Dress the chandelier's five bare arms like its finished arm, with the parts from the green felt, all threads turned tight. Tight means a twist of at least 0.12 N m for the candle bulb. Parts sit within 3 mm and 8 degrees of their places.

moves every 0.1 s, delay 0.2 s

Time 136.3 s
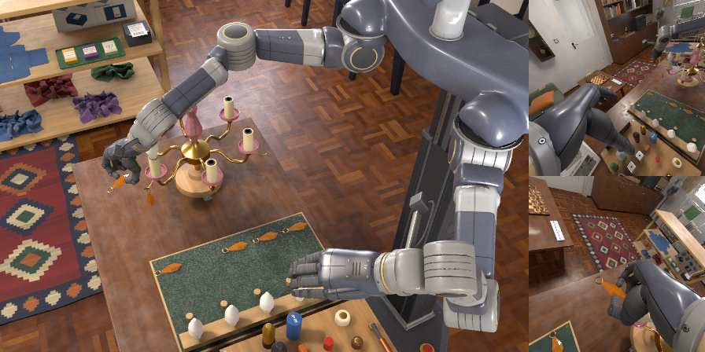C546 R410749486498599485412505547008t518530607i519562608m506545563r490543556l478541551e482693546 L526698382487591540599516495096t515512623i521394624m504394625r487393622l472396602e592720383

R470493542496490501500
R476499545496490501500e503507522
R482505548496491501500e504507524
R488512550496491501500
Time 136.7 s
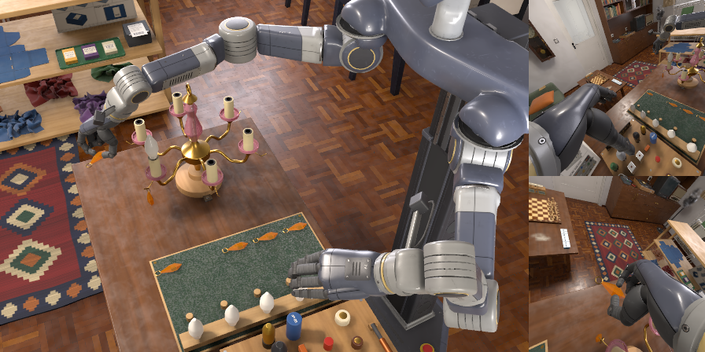C546 R395744502500598479406507532008t518530607i519562608m506545563r490543556l478541551e482693553 L526698382487591540599516495096t515512623i521394624m504394625r487393622l472396602e592720383

R493516550497491500500
R498519548497491500500
R501521547497491500500
R503522547497491500500
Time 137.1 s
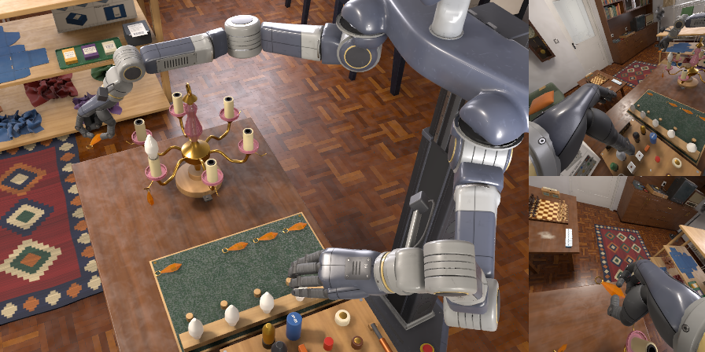C546 R389750524504597474402508518008t518530607i519562608m506545563r490543556l478541551e485698565 L526698383487591540599516495096t515512623i521394624m504394625r487393622l472396602e592720383

R505523546497491500500
R508526545497492499500
R511528541497492499500
R516527533498493500500
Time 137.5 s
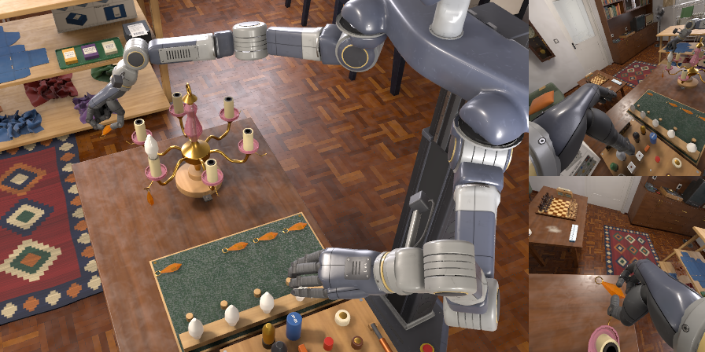C546 R390760545508595470401510504008t518530607i519562608m506545563r490543556l478541551e489707574 L526698383487591540599516495096t515512623i521394624m504394625r487393622l472396602e592720383

R519525524499495500500e511513514
R517518512499497500500
R513511504
R508505500
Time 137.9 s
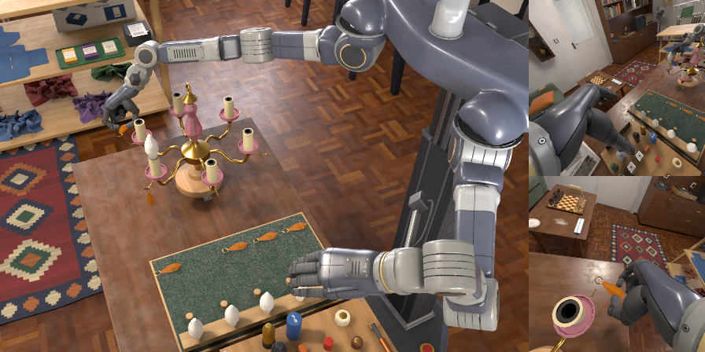C546 R397772558512594468401510495008t518530607i519562608m506545563r490543556l478541551e494713579 L526698383487591540599516495096t515512623i521394624m504394625r487393622l472396602e592720383

hold
hold
hold
hold
hold
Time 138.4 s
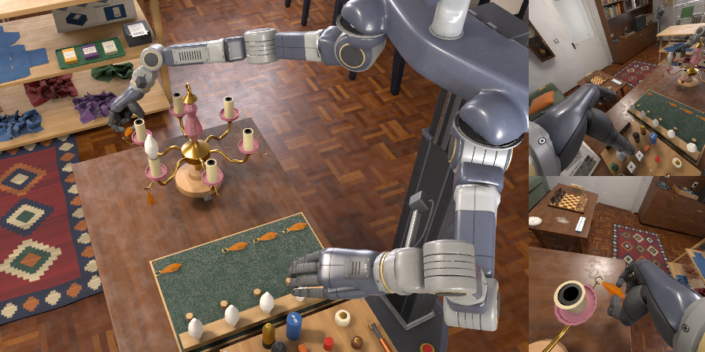C546 R399775558512594468401510495008t518530607i519562608m506545563r490543556l478541551e497716582 L526698383487591540599516495096t515512623i521394624m504394625r487393622l472396602e592720383

R502498500
R503499499
hold
R502499500
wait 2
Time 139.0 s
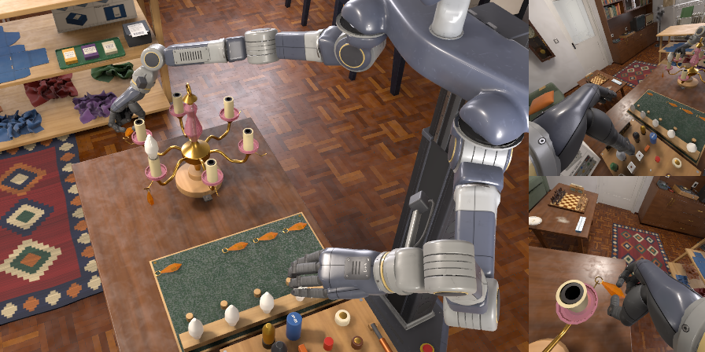C546 R400775558512594468401510495008t518530607i519562608m506545563r490543556l478541551e497716582 L526698383487591540599516495096t515512623i521394624m504394625r487393622l472396602e592720383

R500502499
R500505498
R501506498
R502504499
R504503500
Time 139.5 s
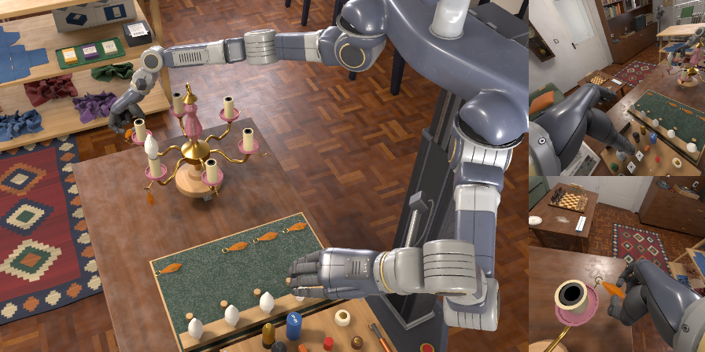C546 R399776557512594468401511494008t518530607i519562608m506545563r490543556l478541551e497717581 L526698383487591540599516495096t515512623i521394624m504394625r487393622l472396602e592720383

R506503500
R506503500
R506503499
hold
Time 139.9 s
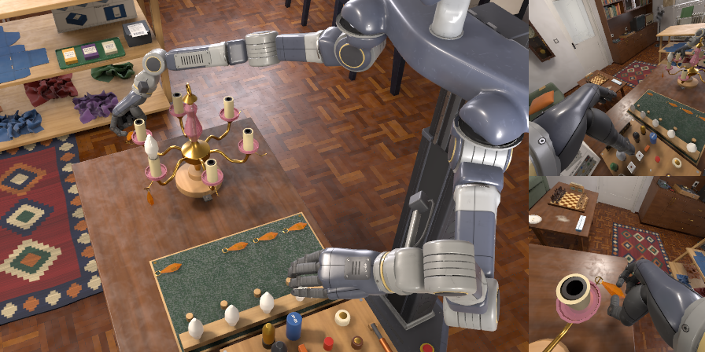C546 R401778557512594468401510495008t518530607i519562608m506545563r490543556l478541551e498718582 L526698383487591540599516495096t515512623i521394624m504394625r487393622l472396602e592720383

hold
hold
Rt500503499i500497499
R502498501t499500500i500499500
Rt500498500i500502500
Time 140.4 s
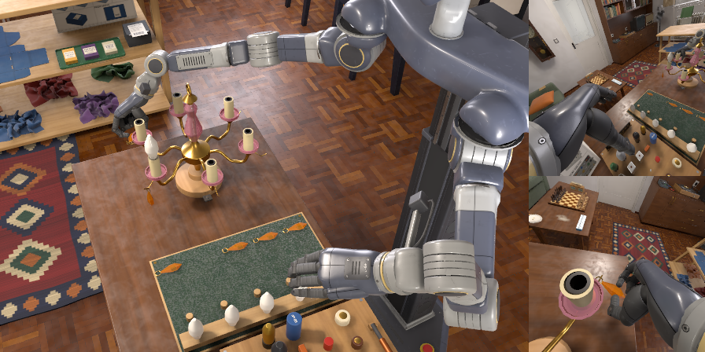C546 R401779557512594468401510495008t518530607i519562608m506545563r490543556l478541551e499719583 L526698383487591540599516495096t515512623i521394624m504394625r487393622l472396602e592720383

Rt500497500i500503500
Rt500495500i500505500
Rt499493500i499508500m500499504r500498504l500500502
Rm500498507l500499503
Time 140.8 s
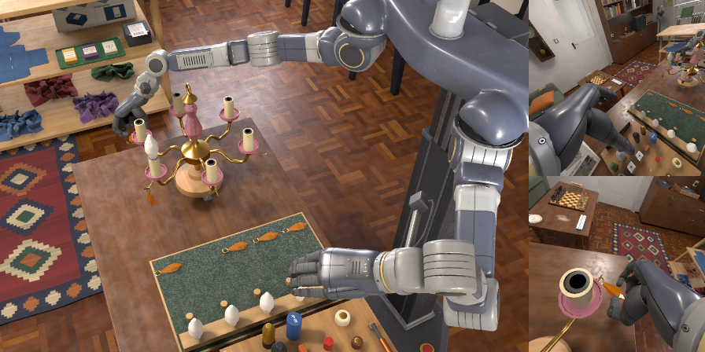C546 R402779557512594468401510495012t517528607i518565608m506545563r490543556l478541551e499719583 L526698383487591540599516495096t515512623i521394624m504394625r487393622l472396602e592720383

Rm500498507r500498507l501498506
Ri499501500m500500506
Rm500501504r500500504l500500503
Rr500500502l500500502
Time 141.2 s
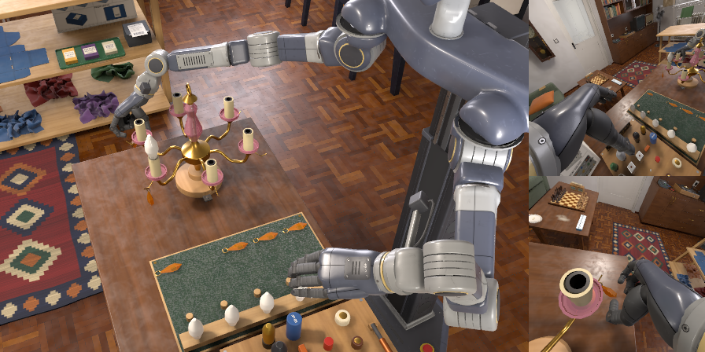C546 R402779557512594468401510495020t517522607i517572608m506543570r490541562l478540556e499719583 L526698383487591540599516495096t515512623i521394624m504394625r487393622l472396602e592720383

Rr500500502l500500502
R501496503m500500501
R501493506
R500486513t500501500i500499500
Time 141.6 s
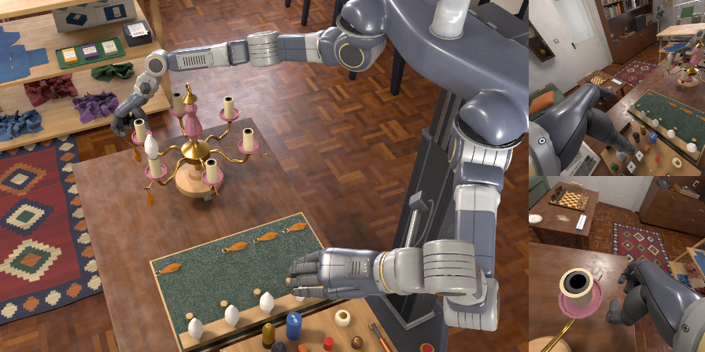C546 R402779557512594468401511494021t517522607i517572608m506544574r490541565l478539559e499719583 L526698383487591540599516495096t515512623i521394624m504394625r487393622l472396602e592720383

R499476522
R502467528501497500500
R506461530501493500500
R513459528501491500500e502478513
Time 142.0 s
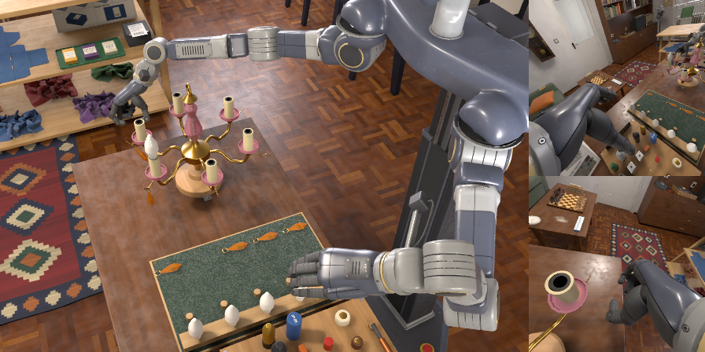C546 R401771565512594468401510494020t517522607i517571608m506544574r490541565l478540559e499716585 L526698383487591540599516495096t515512623i521394624m504394625r487393622l472396602e592720383

R522459522502489501500e511480522
R531460515502488501500e519487526
R537463508502487501500
R542467502502487501500
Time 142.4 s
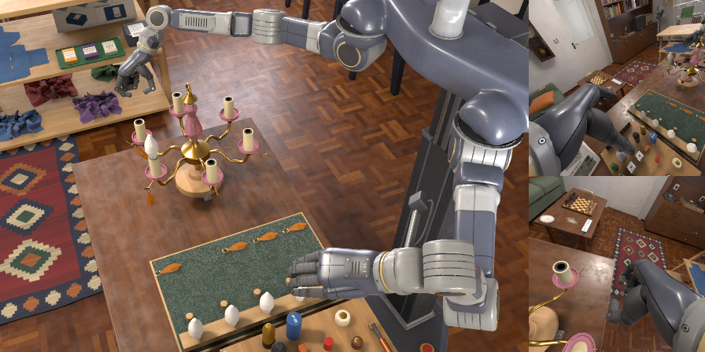C546 R408753576515595473403510479020t517523607i517571608m506544574r490541565l478540559e501707593 L526698383487591540599516495096t515512623i521394624m504394625r487393622l472396602e592720383

R545471496501486501500
R546475491501486501500
R547478488502486501500e526499517
R548480485501485501500e526498515
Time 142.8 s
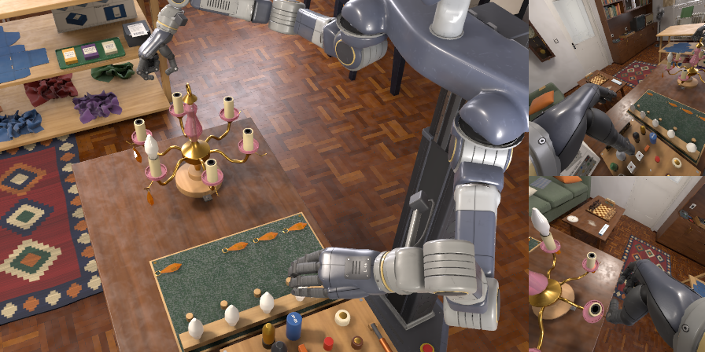C546 R426739577518596479409508460020t517523607i517571608m506544574r490541565l478540559e514706604 L526698383487591540599516495096t515512623i521394624m504394625r487393622l472396602e592720383

R549482483501485501500
R549486480501485501500
R548490477501484501500
R547494474501484501500e518507505
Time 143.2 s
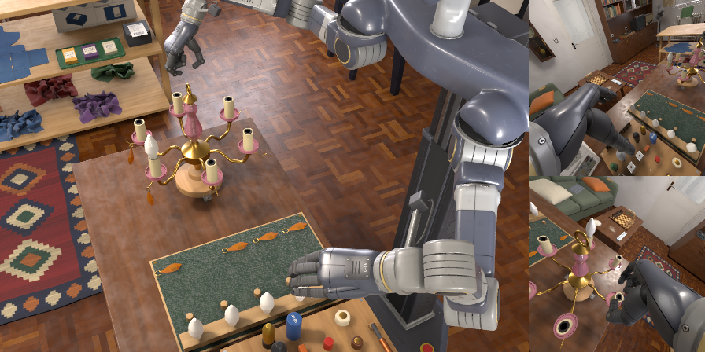C546 R447731571519597486419507441020t517523607i517571608m506544574r490541565l478540559e526706611 L526698383487591540599516494096t515512623i521394624m504394625r487393622l472396602e592720383

R546498472501484502500e518508504
R544502469500484502500e514511501
R543506467500484502500e511513499
R541511466500484502500e509514498
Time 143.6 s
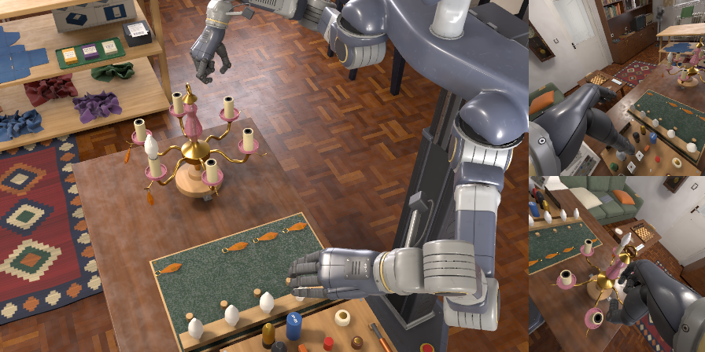C546 R468729560518598493436506424020t517523607i517571608m506544574r490541565l478540559e536710614 L526698383487591540599516495096t515512623i521394624m504394625r487393622l472396602e592720383

R538514464500484502500e505515496
R536516463500484502500e501516494
R534519463500484502500e498517493
R531522463499485503500e496517491
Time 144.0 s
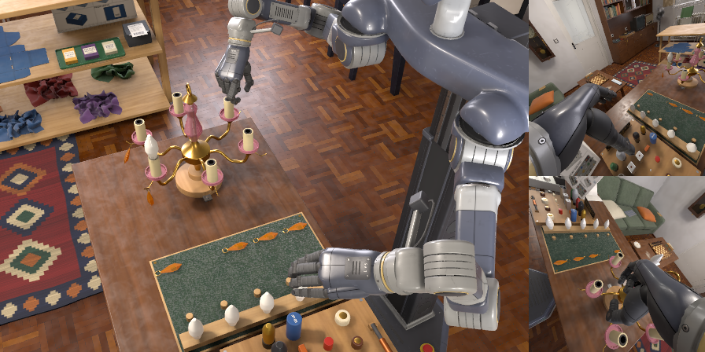C546 R485734545515599499456505410020t517523607i517571608m506544574r490541565l478540559e540716613 L526698383487591540599516495096t515512623i521394624m504394625r487393622l472396602e592720383

R529523463499485503500e494517491
R528525464499485502500e491516489
R526527464499485502500e489517488
R525529465499485503500e489517486
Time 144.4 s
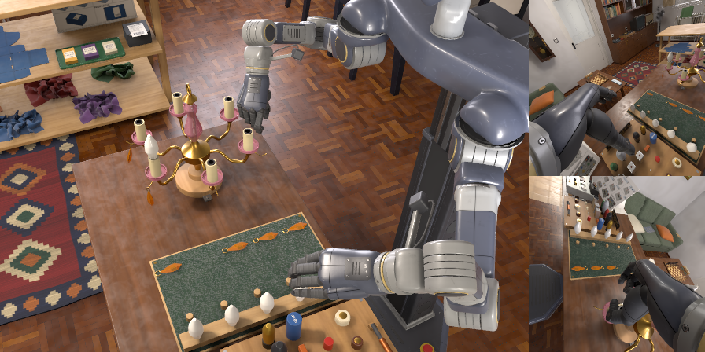C546 R499745528511599501479504402020t517523607i517571608m506544574r490541565l478540559e539723610 L526698383487591540599516495096t515512623i521394624m504394625r487393622l472396602e592720383

R525530466499486503500e489518485
R524532468499486503500e490518485
R523535470498486503500e492517484
R521538472498487502500
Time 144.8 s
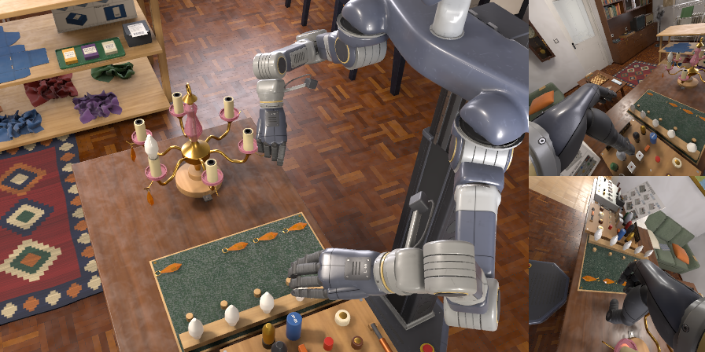C546 R510758512507600503501503400020t517523607i517571608m506544574r490541565l478540559e534731604 L526698383487591540599516495096t515512623i521394624m504394625r487393622l472396602e592720383

R519540475498487502500
R516543479498487502500
R513546482499488502500
R510546487499489502500
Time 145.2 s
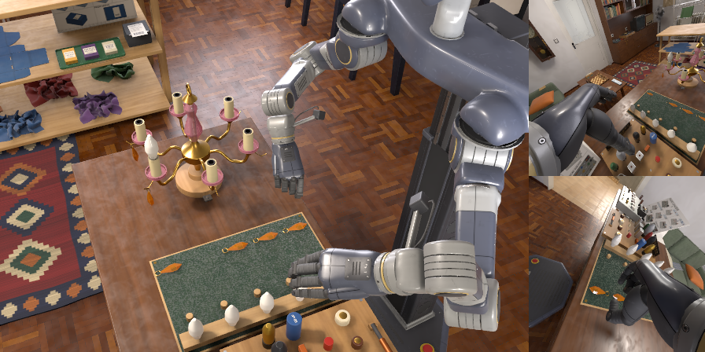C546 R518776500503600502523501403020t517523607i517571608m506544574r490541565l478540559e531738597 L526698382487591540599516495096t515512623i521394624m504394625r487393622l472396602e592720383

R507542492498491502500
R504534497498494502500
R502523499499497501500
R501512500
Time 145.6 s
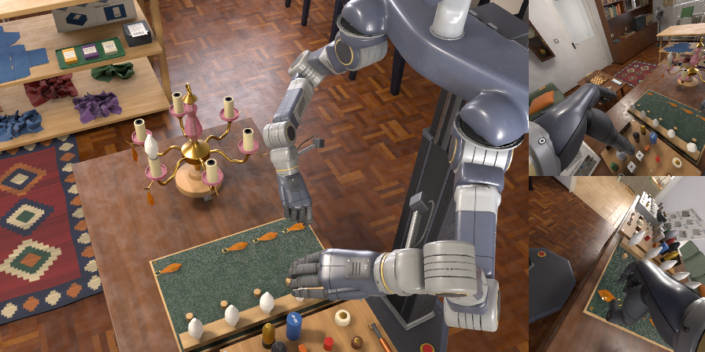C546 R522796495500600501537500407020t517523607i517571608m506544574r490541565l478540559e530743592 L526698382487591540599516495096t515512623i521394624m504394625r487393622l472396602e592720383

hold
hold
hold
hold
hold
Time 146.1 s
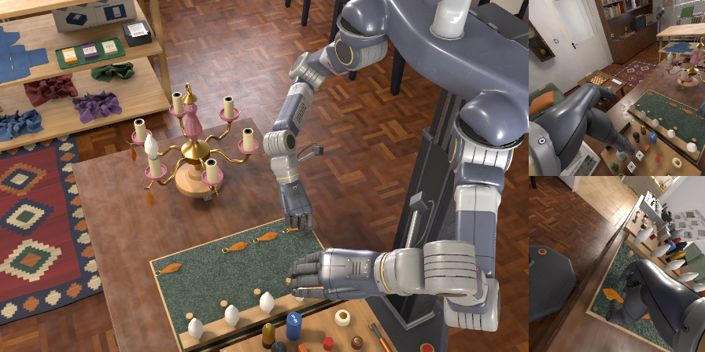C546 R522801494500600500539500408020t517523607i517571608m506544574r490541565l478540559e530744591 L526698382487591540599516495096t515512623i521394624m504394625r487393622l472396602e592720383

R500500502
hold
R500500501
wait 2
R500506500500499500500
R500511500500498500500
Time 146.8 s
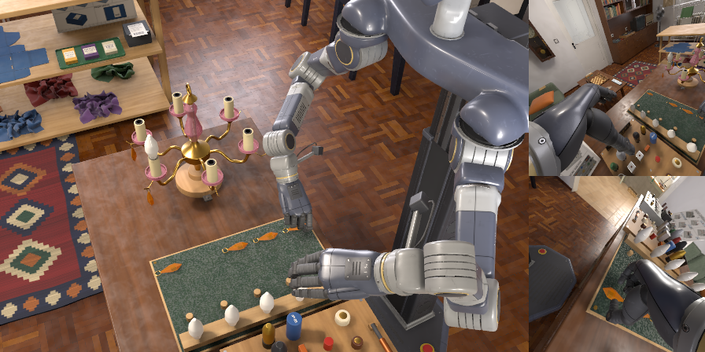C546 R522801495500600500539500408020t517523607i517571608m506544574r490541565l478540559e530744591 L526698382487591540599516495096t515512623i521394624m504394625r487393622l472396602e592720383

R501513501
R501512501500499500500
R500507501
hold
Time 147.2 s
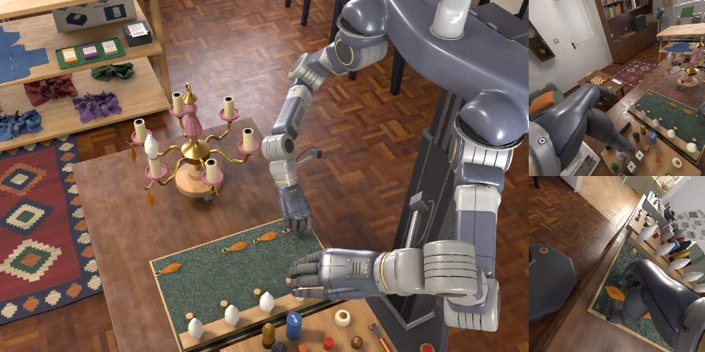C546 R522805494500600500541500409020t517523607i517571608m506544574r490541565l478540559e530744590 L526698382487591540599516495096t515512623i521394624m504394625r487393622l472396602e592720383

hold
Rt501504500i501496500
Rt501511500i501490500
R500501501t500502499i500498499m500500499
Rt500503498i500497498m500500497r500500498l501500498
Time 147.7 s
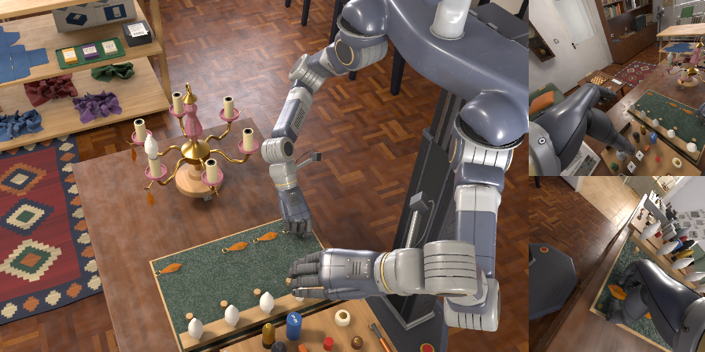C546 R522807494500600500541500409018t517523607i517570608m506544574r490541565l478540559e530745590 L526698382487591540599516495096t515512623i521394624m504394625r487393622l472396602e592720383

Rt500503498i501496498r500500497
Rm500500497l501500497
Rt501505499i501495499m500500497r500500497
Ri501495499m500500497r500500497l500500498
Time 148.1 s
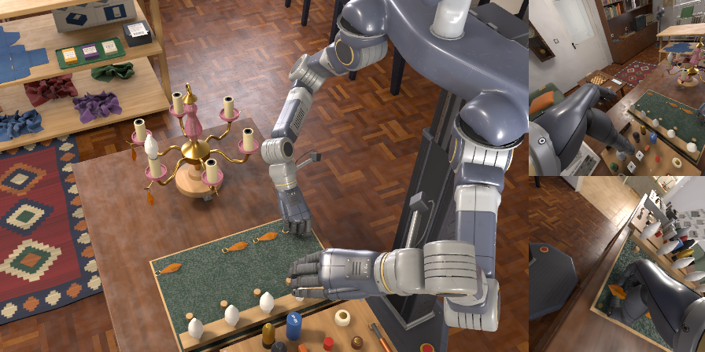C546 R522807494500600500541500409010t517529606i518565606m506544572r490541564l479540558e530745590 L526698382487591540599516495096t515512623i521394624m504394625r487393622l472396602e592720383

Rt501506498m500500497l500500498
Ri501494498m500500497r500500497l500500498
Rm500500497l500501498
R501499501m500500497r500501497l500501498
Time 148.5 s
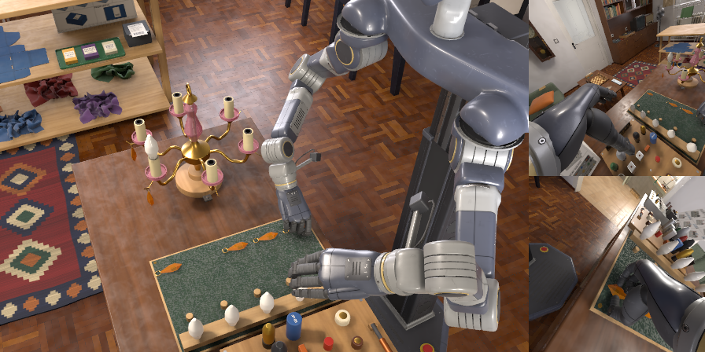C546 R522807494500600500541500409009t517530606i518564607m506544568r490541560l479540555e530745590 L526698382487591540599516495096t515512623i521394624m504394625r487393622l472396602e592720383

R501494501t500503499i500496499m500501498
R501488502m500501500r499502500
R499477508501499502500
R497468516503497504500t500505498i501495498
